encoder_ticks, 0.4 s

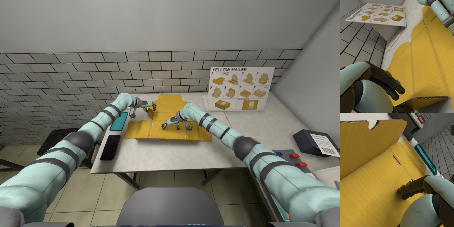R joints 48 19 -46 66 91 -68 -36, 502 -4 863, 9 2 -100, 6 100 2, 81, tips 15 -8 102, 18 89 104, 3 90 106. L joints 50 27 -34 53 99 -57 -49, 618 129 905, 25 -12 -96, -38 90 -21, 22, tips 13 -22 104, 18 -57 106, 3 -57 105. Torso joints 337. Base. Head 0 46. Camera 92 0 1465, 67 0 -75, 0 -100 0
2598,2260,1524,2795,3080,1270,1642,81,15,-8,102,18,89,104,3,90,106,2616,2354,1658,2652,3170,1405,1486,22,13,-22,104,18,-57,106,3,-57,105,337,0,0,2048,2048,2570

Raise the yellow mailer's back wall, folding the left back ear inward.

2596,2250,1521,2771,3080,1273,1624,81,15,-6,103,18,89,104,6,91,106,2651,2337,1651,2601,3198,1331,1402,15,12,-22,104,18,-48,106,3,-49,106,336,0,0,2048,2048,2570
